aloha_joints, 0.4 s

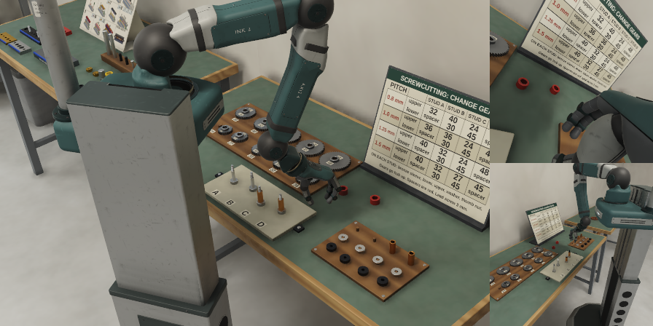R joints 58 76 128 -62 0, 258 -283 93, 1 -1 -100, 53 -85 2, 32, tips 15 23 124, 24 70 125, 7 71 125. Torso joints 980. Base. Camera -1077 -696 1173, 75 35 -56, 36 -93 -9
[1.005, 1.332, 2.230, -1.085, 0.003, 0.33, 0.015, 0.023, 0.124, 0.024, 0.070, 0.125, 0.007, 0.071, 0.125, 0.980, 0.000, 0.000, 0.000]

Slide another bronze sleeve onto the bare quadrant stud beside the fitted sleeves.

[1.182, 1.333, 2.021, -0.877, -0.003, 0.33, 0.015, 0.023, 0.124, 0.024, 0.070, 0.125, 0.007, 0.071, 0.125, 0.980, 0.000, 0.000, 0.000]
